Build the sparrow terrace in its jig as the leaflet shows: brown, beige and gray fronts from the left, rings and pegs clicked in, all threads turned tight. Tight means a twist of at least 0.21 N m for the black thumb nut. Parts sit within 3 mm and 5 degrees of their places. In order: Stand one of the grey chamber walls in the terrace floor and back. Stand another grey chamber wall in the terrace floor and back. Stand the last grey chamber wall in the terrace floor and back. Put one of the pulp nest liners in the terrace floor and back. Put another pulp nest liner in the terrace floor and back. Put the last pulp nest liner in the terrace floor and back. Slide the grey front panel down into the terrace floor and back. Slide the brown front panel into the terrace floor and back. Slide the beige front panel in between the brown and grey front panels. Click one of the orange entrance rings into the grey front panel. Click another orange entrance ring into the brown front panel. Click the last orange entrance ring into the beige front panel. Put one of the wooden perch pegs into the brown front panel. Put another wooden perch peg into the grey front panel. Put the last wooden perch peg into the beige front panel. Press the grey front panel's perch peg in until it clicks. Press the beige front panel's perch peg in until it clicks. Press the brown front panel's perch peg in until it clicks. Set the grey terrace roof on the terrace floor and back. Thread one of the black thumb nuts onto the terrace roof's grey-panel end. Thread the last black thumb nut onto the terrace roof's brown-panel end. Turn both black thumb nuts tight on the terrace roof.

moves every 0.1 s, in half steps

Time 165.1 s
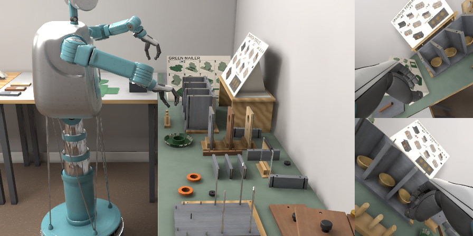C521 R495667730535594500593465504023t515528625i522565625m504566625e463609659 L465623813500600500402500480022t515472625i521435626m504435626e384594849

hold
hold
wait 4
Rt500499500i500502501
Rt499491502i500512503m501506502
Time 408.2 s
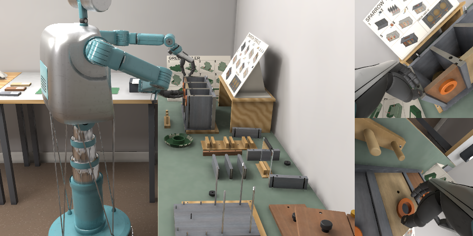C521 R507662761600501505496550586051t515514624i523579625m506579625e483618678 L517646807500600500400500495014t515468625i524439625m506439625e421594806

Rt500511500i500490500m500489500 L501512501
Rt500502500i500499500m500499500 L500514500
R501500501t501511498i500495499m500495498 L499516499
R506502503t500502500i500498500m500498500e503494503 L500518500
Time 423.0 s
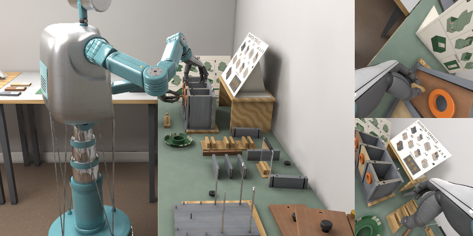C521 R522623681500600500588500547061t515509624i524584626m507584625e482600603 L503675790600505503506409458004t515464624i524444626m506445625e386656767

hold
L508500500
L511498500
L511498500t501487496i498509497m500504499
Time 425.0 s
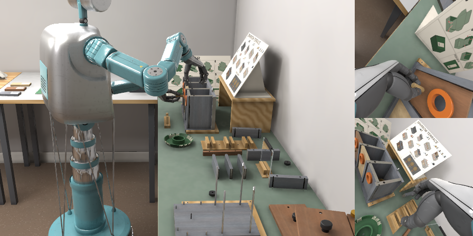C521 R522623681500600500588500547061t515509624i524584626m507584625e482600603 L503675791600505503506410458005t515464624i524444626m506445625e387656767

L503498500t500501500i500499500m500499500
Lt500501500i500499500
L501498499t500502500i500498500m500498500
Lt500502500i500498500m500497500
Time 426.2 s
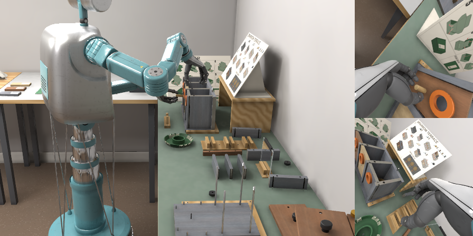C521 R522623681500600500588500547061t515509624i524584626m507584625e482600603 L499675790600505503506410458030t515476624i524431625m506431625e384657767

L425484496e428512504
L438462494503504500500e441506511
L469436489510510501500e475498523
L493436482520520506500
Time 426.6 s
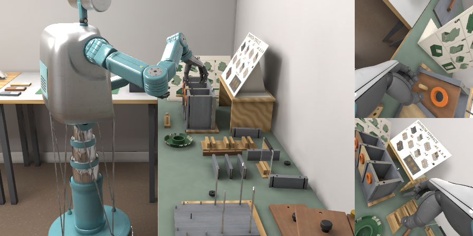C521 R522623681500600500588500547061t515509624i524584626m507584625e481600603 L488665788600506498504412453030t515476624i524431625m506431625e373658769

L501466473530532510500e499494527
L503492466535538510500e494496523
L503500463538540510500
L503500463538540510500
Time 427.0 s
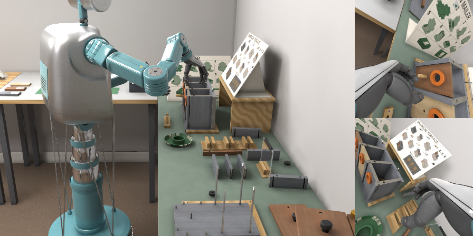C521 R522623681500600500588500547061t515509624i524584626m507584625e481600603 L489663780595517475495427432030t515476624i524431625m506431625e373656775

L503500463538540510500
L503500463538540510500
L503500463538540513500
L503500463538540513500
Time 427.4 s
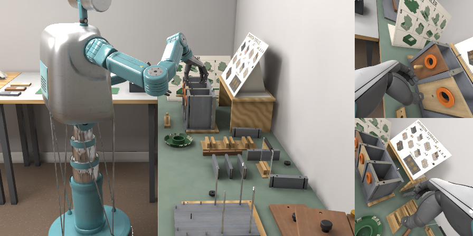C521 R522623681500600500588500547061t515509624i524584626m507584625e482600603 L489664772583535456478447418030t515476624i524431625m506431625e374653784

L504500462537540511500e524474547
L503500460538540510500
L503498460540540511500
L504498459538542513500
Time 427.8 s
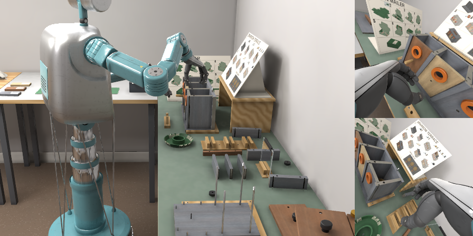C521 R522623681500600500588500547061t515509624i524584626m507584625e482600603 L489664763565555447457469415030t515476624i524431625m506431625e380648792

L506500458537542511500
L506500458537540511500
L506498458537540511500
L506498458538540513500
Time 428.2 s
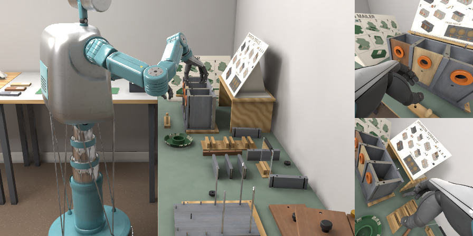C521 R522623681500600500588500547061t515509624i524584626m507584625e482600603 L489665754543574449435486425030t515476624i524431625m506431625e389643796

L504500456538540513500e554470509
L504500456538540510500
L504500456538540510500
L504502453538540513500
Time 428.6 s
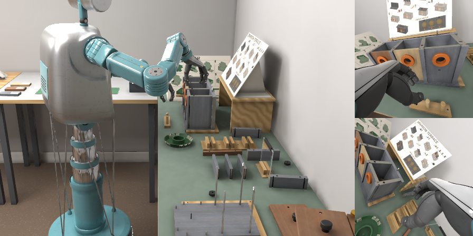C521 R522623681500600500588500547061t515509624i524584626m507584625e482600604 L489666745523590462417499445030t515476624i524431625m506431625e400637796

L504502453538540513500
L504500453537540511500
L504500453537540511500e559462480
L503502452537540511500e562454477
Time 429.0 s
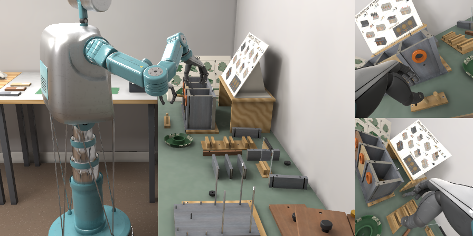C521 R522623681500600500588500547061t515509624i524584626m507584625e482600604 L490666736507599484404503472030t515476624i524431625m506431625e412631792

L503502455537538511500e558458470
L503502460533534510500
L501502467525526509500
L500502480516516504500
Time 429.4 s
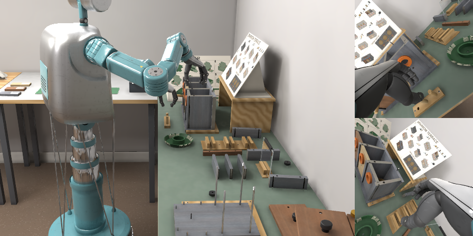C521 R522623681500600500588500547061t515509624i524584626m507584625e482600603 L490667729499600505400500494030t515476624i524431625m506431625e422624786

L500500492
hold
L500500500500500500500
L500500500
L500504500
L499526499
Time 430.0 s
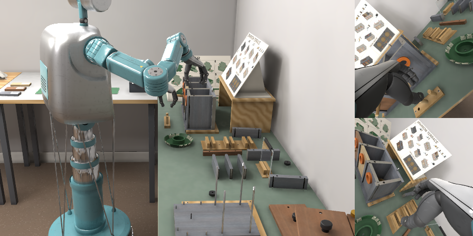C521 R522623681500600500588500547061t515509624i524584626m507584625e481600603 L490667729499600507400500496030t515476624i524431625m506431625e423623785

L499550499
L499568499
L500570497
L500562497e489520491
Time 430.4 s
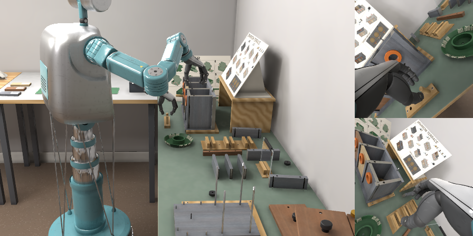C521 R522623681500600500588500547061t515509624i524584626m507584625e481600603 L489680728499600507400499496030t515476624i524431625m506431625e420629782

L499546499e493512496
L500524500
R500500500 L500508500
hold
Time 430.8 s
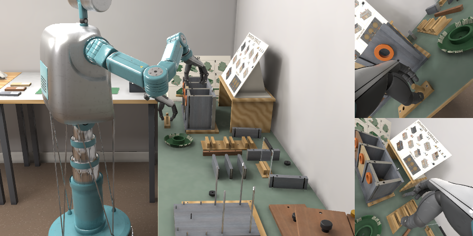C521 R522623681500600500588500547061t515509624i524584626m507584625e482600603 L489686728499600507400500496030t515476624i524431625m506431625e420630781

hold
Lt500495500i500504500m500505500
hold
Lm500505500
Lt500496500i500504500m500505500
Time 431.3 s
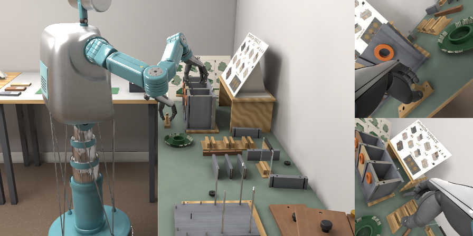C521 R522623681500600500588500547061t515509624i524584626m507584625e482600603 L489686728499600507400500496021t515471624i524434625m506436625e420630781

Lt500496500i500504500m500505500
Li500504500m500505500
Lt500496500i500504500m500505500
Lt500496500i500504500m500505500
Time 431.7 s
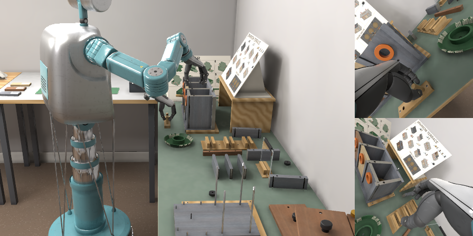C521 R522623681500600500588500547061t515509624i524584626m507584625e482600603 L489686728499600507400500496011t516467624i524439625m506442625e420630781

Lt500496500i500504500m500505500
Lt499498500i500504500m500503500
Lt499501500i500504500m500500499
Lm500499499
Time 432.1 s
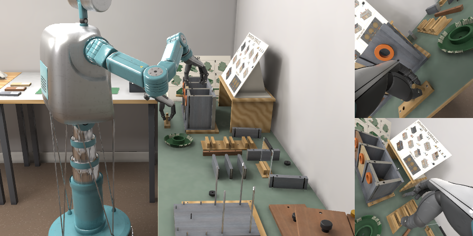C521 R522623681500600500588500547061t515509624i524584626m507584625e482600603 L489686728499600507400500496008t515467625i524443625m506444625e420630781

Lt500493498i499501499m500504498
Lt501488497i499501499m500506498
L500490500t501489497m500505499
L500472500t501490497i499504499m500505498
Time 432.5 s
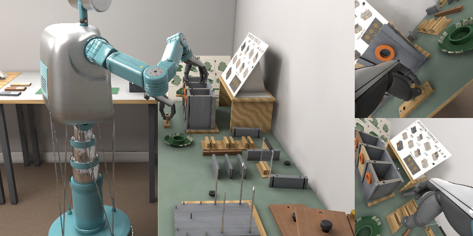C521 R522623681500600500588500547061t515509624i524584626m507584625e482600603 L489685728499600507400500496006t516464624i524442625m507444626e420630782

L500448500
L500428500
L500422500507508499500i499505498m499506497
L501432499517518497500e525458509
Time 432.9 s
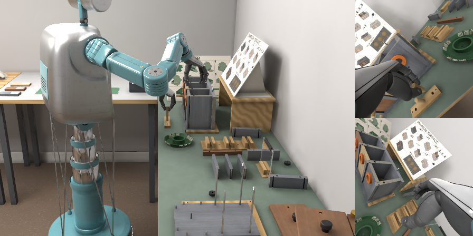C521 R522623681500600500588500547061t515509624i524584626m507584625e482600603 L489670728501599510400501499005t516464624i524443625m506445625e422626784

L501452496528528497500
L503478494535536496500m500505498
L501494496540540494500
L501500496540542494500
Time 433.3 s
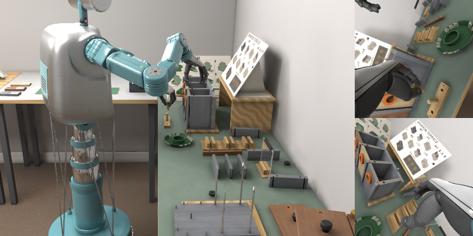C521 R522623681500600500588500547061t515509624i524584626m507584625e481600603 L490665728510593534403501526005t516464624i524443625m506445625e427618784

L500500494540542494500
L500500497541542496500
L500500497541540496500e517470494
L500502497540540494500
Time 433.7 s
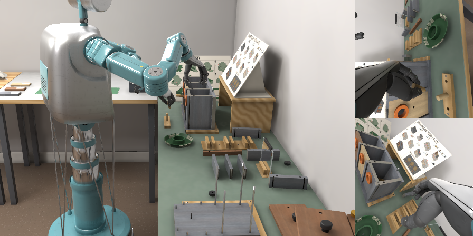C521 R522623681500600500588500547061t515509624i524584626m507584625e482600603 L491665728527579555415493553005t516464624i524443625m507445625e431613782

L500502497540542494500
L499502499540542494500
L499502499540540494500
L499502501540540494500e513468496
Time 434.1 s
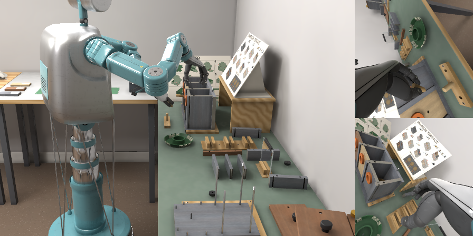C521 R522623681500600500588500547061t515509624i524584626m507584625e482600603 L491665728548560564434477571005t516464624i524443625m507445625e433608781

L500502500540540494500
L500502503540540497500
L500502503540542497500e499494507
L500502503540542494500e490510516
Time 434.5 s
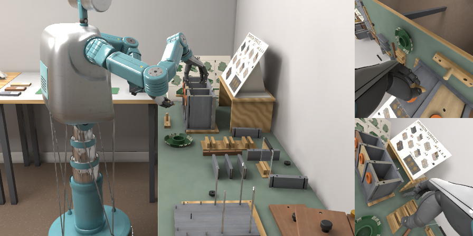C521 R522623681500600500588500547061t515509624i524584626m507584625e482600603 L492664729567542562453459578005t516464624i524443625m507445625e434603781

L499502504540540494500e484522521
L499502504540540494500e484518521
L500502506540542494500e484516524
L501502504540542494500e483516525
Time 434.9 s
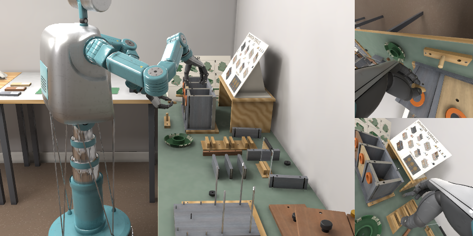C521 R522623681500600500588500547061t515509624i524584626m507584625e481600603 L493664729587520545477436573005t516464624i524443625m507445625e431606786

L500502506540542494500e483512525
L501498507541542493500e484502524
L501500507541540493500e483502525
L501500507541540496500e483504525
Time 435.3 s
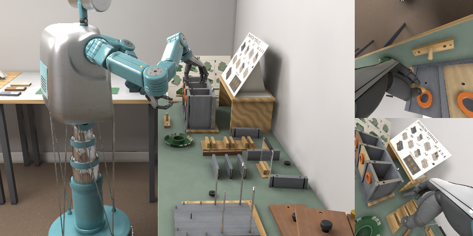C521 R522623681500600500588500547061t515509624i524584626m507584625e481600603 L494663729598506521493417556005t516464624i524443625m507445625e428608791

L504508507540540494500e484502524
L506520508540540494500e484508518
L507540507530530496500t499491497m499506497e482528510
L511564503516516499500e482548493
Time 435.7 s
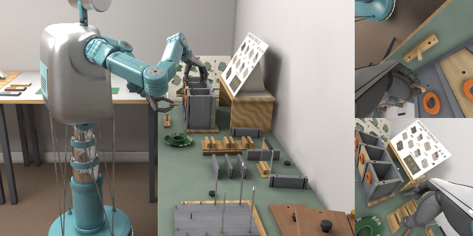C521 R522623681500600500588500547061t515509624i524584626m507584625e481600603 L495669730600500498501406535005t516464624i524443625m506445625e424611795

L523560500
L534532500
L531508500t500489496m500507497
hold
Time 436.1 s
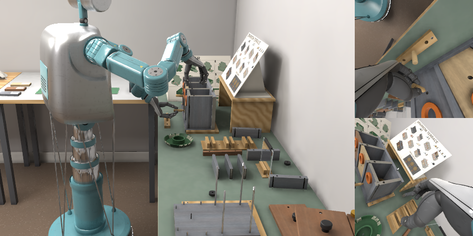C521 R522623681500600500588500547061t515509624i524584626m507584625e481600603 L501675730600500497501406534005t516464624i524443625m506445625e424616792

hold
Lt500489497
L500500500i499505498
L503500500
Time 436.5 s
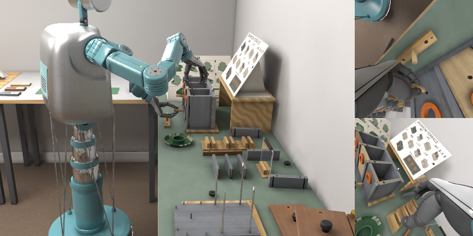C521 R522623681500600500588500547061t515509624i524584626m507584625e481600603 L501675730600501497502406534005t516464624i524443625m506445625e424616791

L511496500499502501500t500488496
L518494499499504501500
L517496497
L513500496
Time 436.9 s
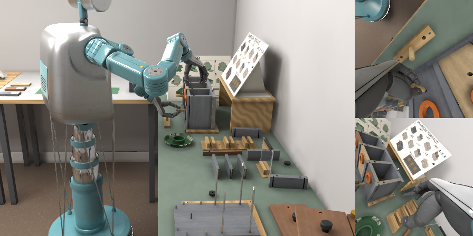C521 R522623681500600500588500547061t515509624i524584626m507584625e481600603 L504675729600501495503406535005t516464624i524443625m506445625e425614791

L508502497
L506502497
L506502497
L506500500
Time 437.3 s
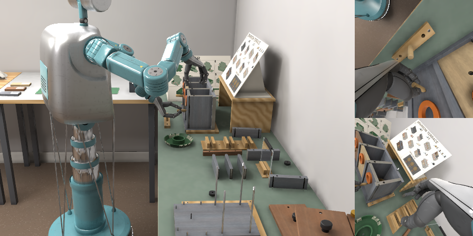C521 R522623681500600500588500547061t515509624i524584626m507584625e481600603 L505675729600501495503406535003t515463624i525442625m506448624e426614789

L506500500i498507498
L507498501t501494498i498506498m500502499
Lt501492498
Lt501491498i498507498m500503499
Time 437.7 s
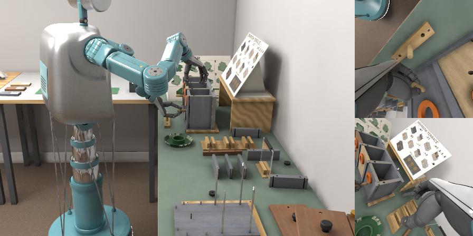C521 R522623681500600500588500547061t515509624i524584626m507584625e481600603 L506675729600501495503406535003t515463624i524442625m506448624e426614789

Lt501489497i498508498
Lm500503498
Li498508497
L507498501
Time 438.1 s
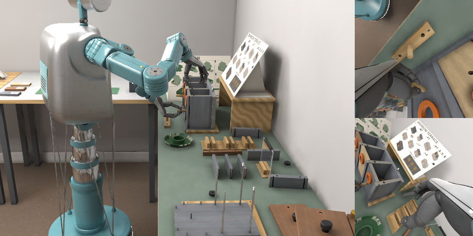C521 R522623681500600500588500547061t515509624i524584626m507584625e481600603 L506675729600501495503406535003t515463624i524442626m506448624e426614789

L511498500
L513496499
L514496500
hold
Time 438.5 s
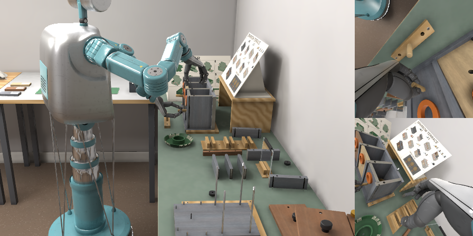C521 R522623681500600500588500547061t515509624i524584626m507584625e481600603 L506675729600502495503406535003t515463624i524442625m506448624e427614789

hold
L507498501t501492497i499506498m500502499
L504498501t500497499i500502499m500501500
Lt500501500i500499500m500499500
L503498503t500501500m500499500
Lt500502500i499498500m500498500
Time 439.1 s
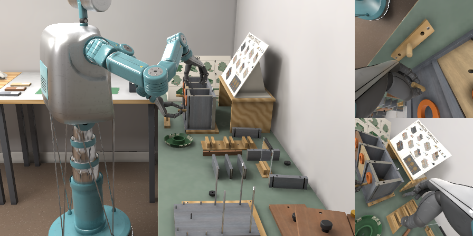C521 R522623681500600500588500547061t515509624i524584626m507584625e481600603 L507675729600501495503406535005t515464624i525440625m506447624e427614789

Lt500502500i499498500m500497500
Lt500506500i500495500m500491501
L500500500t500511500i500489499m500483501
Li500490500m500484501
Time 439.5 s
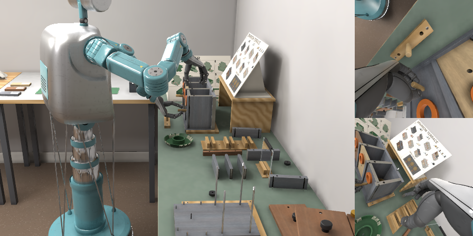C521 R522623681500600500588500547061t515509624i524584626m507584625e481600603 L507674729600501495503406535018t515469624i524434625m506438624e427614789

Li500496500m500492501
hold
L487500499
L462500499
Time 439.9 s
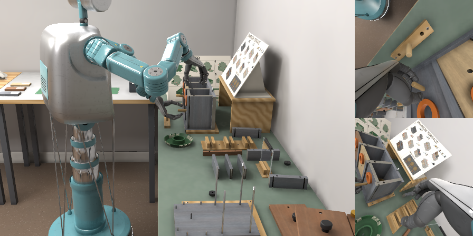C521 R522623681500600500588500547061t515509624i524584626m507584625e481600603 L506674729600501495503406535030t515476624i524430625m506430625e426614789

L439494498
L426480497
L438460497497498506500
L467436501491492511500
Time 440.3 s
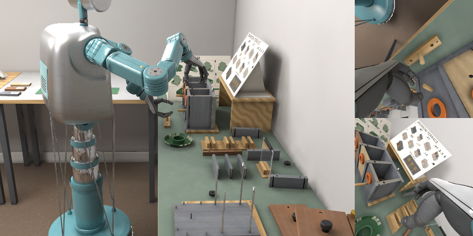C521 R522623681500600500588500547061t515509624i524584626m507584625e481600603 L492670728600503495504407535030t515476624i524430625m506430625e423613796

L492438503484484521500
L500466506476476532500
L500490508473470538500
L500498508472470540500
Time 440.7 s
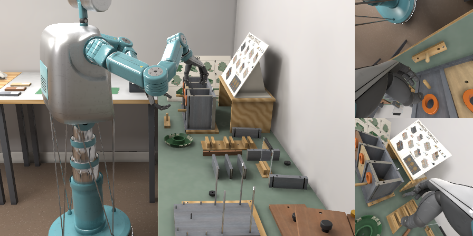C521 R522623681500600500588500547061t515509624i524584626m507584625e481600603 L491663730597524509516415551030t515476624i524430625m506430625e425605798

L500498508469470540500
L501498510469470540500
L500500511470468541500
L501502510472470540500
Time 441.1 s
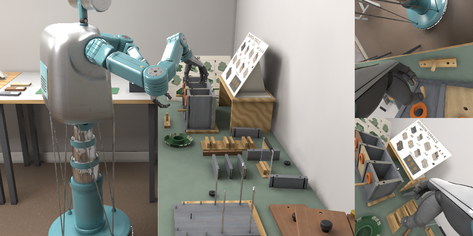C521 R522623681500600500588500547061t515509624i524584626m507584625e481600603 L490664733582554521524435572030t515476624i524430625m506430625e426601798

L503500511472470540500
L501500513470470541500
L501500513469470540500
L501502513470470538500
